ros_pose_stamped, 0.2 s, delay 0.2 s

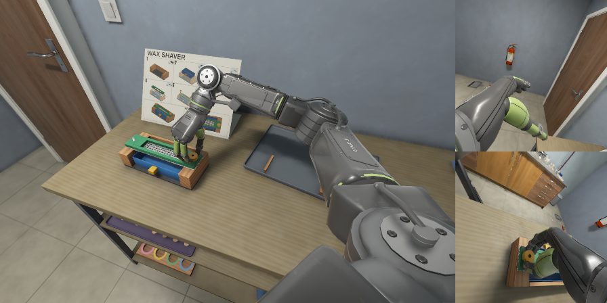R 498 -204 97, 0 0 -100, -20 98 0, 20, tips 14 29 124, 24 65 125, 5 64 125, -10 41 61, -21 39 55. L 462 259 493, 78 -35 -52, -51 -84 -20, 96, tips 15 12 123, 21 -106 124, 4 -106 125, -13 -107 122, -28 -104 102. Base. Head -35 43. Camera 90 -47 515, 60 -41 -69, -57 -82 0
right_pose: {position: {x: 0.4983, y: -0.2037, z: 0.0974}, orientation: {x: 0.102, y: -0.995, z: -0.001, w: 0.002}}
right_gripper: {position: 0.0205}
right_thumb: {thumb_x: 0.0138, thumb_y: 0.0291, thumb_z: 0.1240}
right_index: {index_x: 0.0238, index_y: 0.0648, index_z: 0.1251}
right_middle: {middle_x: 0.0055, middle_y: 0.0644, middle_z: 0.1252}
right_ring: {ring_x: -0.0097, ring_y: 0.0407, ring_z: 0.0609}
right_little: {little_x: -0.0207, little_y: 0.0394, little_z: 0.0552}
left_pose: {position: {x: 0.4624, y: 0.2586, z: 0.4929}, orientation: {x: 0.827, y: -0.279, z: 0.486, w: 0.046}}
left_gripper: {position: 0.0960}
left_thumb: {thumb_x: 0.0151, thumb_y: 0.0120, thumb_z: 0.1231}
left_index: {index_x: 0.0211, index_y: -0.1057, index_z: 0.1242}
left_middle: {middle_x: 0.0040, middle_y: -0.1062, middle_z: 0.1253}
left_ring: {ring_x: -0.0126, ring_y: -0.1069, ring_z: 0.1215}
left_little: {little_x: -0.0282, little_y: -0.1044, little_z: 0.1022}
base: {forward: 0.0000, left: 0.0000, turn_left: 0.000}
head: {pan: -0.606, tilt: 0.758}

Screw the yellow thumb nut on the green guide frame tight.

right_pose: {position: {x: 0.4981, y: -0.2040, z: 0.0979}, orientation: {x: -0.035, y: -0.999, z: -0.004, w: 0.000}}
right_gripper: {position: 0.0055}
right_thumb: {thumb_x: 0.0186, thumb_y: 0.0591, thumb_z: 0.1120}
right_index: {index_x: 0.0218, index_y: 0.0514, index_z: 0.1205}
right_middle: {middle_x: 0.0054, middle_y: 0.0500, middle_z: 0.1187}
right_ring: {ring_x: -0.0096, ring_y: 0.0416, ring_z: 0.0566}
right_little: {little_x: -0.0209, little_y: 0.0403, little_z: 0.0525}
left_pose: {position: {x: 0.4624, y: 0.2586, z: 0.4928}, orientation: {x: 0.827, y: -0.279, z: 0.487, w: 0.046}}
base: {forward: 0.0001, left: 0.0000, turn_left: 0.000}
